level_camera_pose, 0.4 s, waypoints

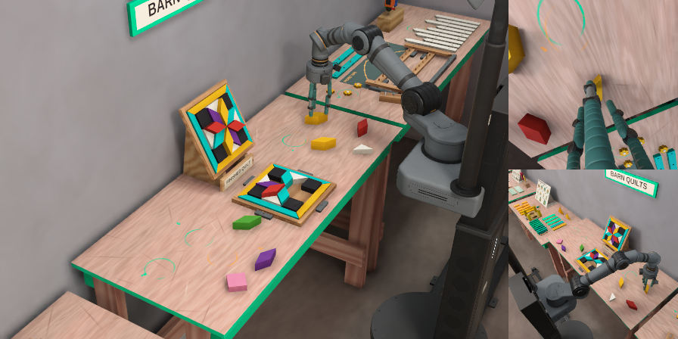R 247 1317 2403, 0 100 0, -97 0 24, 57. Base. Camera 1377, 0 55 83, 100 0 0
R562829851500600500403500524057 B500500500

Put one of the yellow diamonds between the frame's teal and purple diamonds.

R562833851500600500403500524040
